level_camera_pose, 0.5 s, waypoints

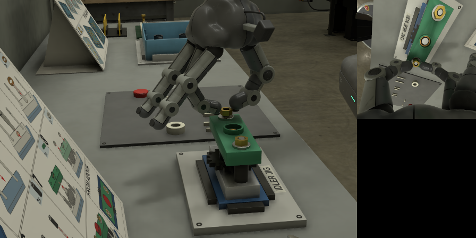R 66 262 737, -1 100 0, -91 -1 -42, 16, tips 0 -21 158, 30 125 157, 0 18 160, -30 122 159. Camera 1231, -1 35 94, 100 2 0
R517565434499600500409499458016t500500500i500500500m500500500r500500500

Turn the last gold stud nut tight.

R517565434500600500406500466005t500505500m500495500r500503497
